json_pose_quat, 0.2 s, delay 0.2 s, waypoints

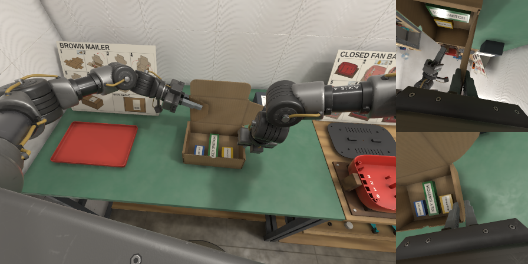R 520 -67 111, 33 9 -94, 16 -99 -4, 14. L 596 134 185, 8 -94 -34, 100 7 4, 8. Base. Head 14 54. Camera 120 20 694, 57 14 -81, 24 -97 0
{"right": {"position": [0.520, -0.067, 0.111], "rotation": [0.032, -0.982, -0.073, -0.169], "gripper": 0.014}, "left": {"position": [0.596, 0.134, 0.185], "rotation": [0.429, 0.568, 0.592, -0.379], "gripper": 0.008}, "base": [0.000, 0.000, 0.000], "head": [0.244, 0.944]}

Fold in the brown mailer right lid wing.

{"right": {"position": [0.574, -0.115, 0.168], "rotation": [0.155, -0.976, -0.087, -0.123], "gripper": 0.000}, "left": {"rotation": [0.428, 0.567, 0.594, -0.378], "gripper": 0.005}, "head": [0.240, 0.931]}
